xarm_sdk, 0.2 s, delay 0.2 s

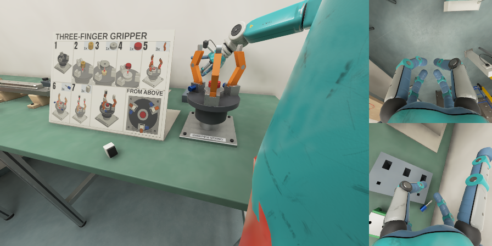R 454 -650 101, 65 18 -74, 8 -98 -17, 23, tips 0 -18 123, 95 0 110, 0 18 123, -90 0 114. L 448 396 241, -1 4 -100, -73 -68 -2, 23, tips 0 18 123, 18 0 123, 0 -18 123, -18 0 123. Base. Head -53 33. Camera 130 -71 237, 50 -67 -54, -80 -60 0
right.set_servo_cartesian([453.8, -650.3, 101.1, -167.3, -40.9, -3.6])
right.set_gripper_position(153)
right.move_thumb(0.0, -18.2, 122.8)
right.move_index(94.9, 0.0, 109.8)
right.move_middle(0.0, 18.0, 122.9)
right.move_ring(-90.0, 0.0, 113.8)
left.set_servo_cartesian([448.4, 395.8, 241.3, -178.7, 2.1, -46.8])
left.set_gripper_position(152)
left.move_thumb(0.0, 17.8, 122.9)
left.move_index(17.9, 0.0, 122.9)
left.move_middle(0.0, -18.3, 123.1)
left.move_ring(-18.0, 0.0, 123.3)
base.move(0.0, 0.0, 0.0)
head.move(-53.2, 33.0)

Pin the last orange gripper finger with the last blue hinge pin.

right.set_servo_cartesian([407.3, -654.9, 101.1, -148.9, -36.0, -34.9])
right.set_gripper_position(156)
right.move_thumb(0.0, -17.6, 123.2)
right.move_index(96.4, 0.0, 108.3)
right.move_middle(0.0, 18.6, 122.6)
right.move_ring(-94.0, 0.0, 110.3)
left.set_servo_cartesian([448.5, 395.8, 241.3, -178.7, 2.1, -46.8])
left.set_gripper_position(157)
left.move_thumb(0.0, 18.3, 122.9)
left.move_index(18.5, 0.0, 122.9)
left.move_middle(0.0, -18.4, 123.1)
left.move_ring(-18.1, 0.0, 123.3)
head.move(-53.1, 33.0)
